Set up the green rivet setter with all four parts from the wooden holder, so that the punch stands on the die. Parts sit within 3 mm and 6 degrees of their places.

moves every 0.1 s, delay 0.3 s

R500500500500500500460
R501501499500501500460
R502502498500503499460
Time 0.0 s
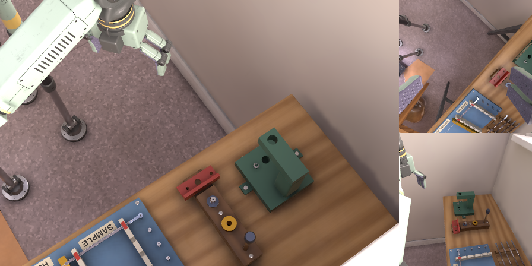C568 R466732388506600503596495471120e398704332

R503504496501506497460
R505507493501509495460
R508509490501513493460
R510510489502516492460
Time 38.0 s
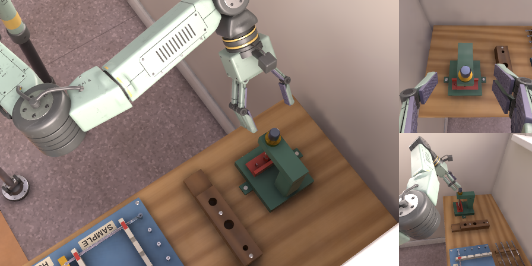C568 R529743372537575445417499444097e438712349

R496489506
R498495503
hold
R500500500
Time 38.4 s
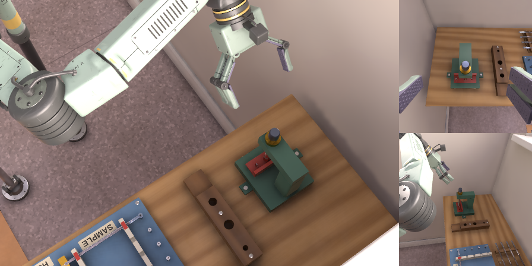C568 R527736376537575445417499444120e438708351

hold
hold
hold
hold
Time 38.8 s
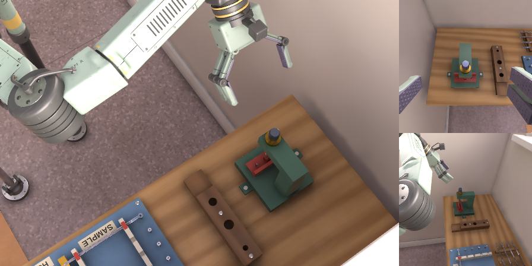C568 R526736376537575445417499444120e438708351

hold
hold
hold
hold
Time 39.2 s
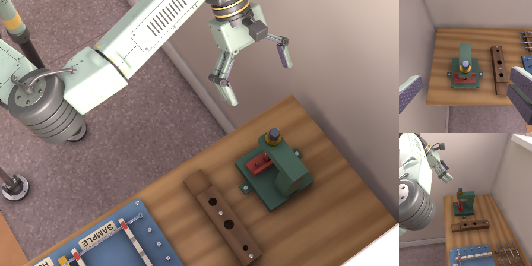C568 R526736376537575445417499444120e438708351

hold
hold
hold
hold
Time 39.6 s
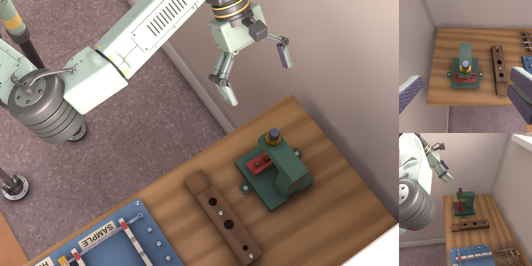C568 R526736376537575445417499444120e438708351

done
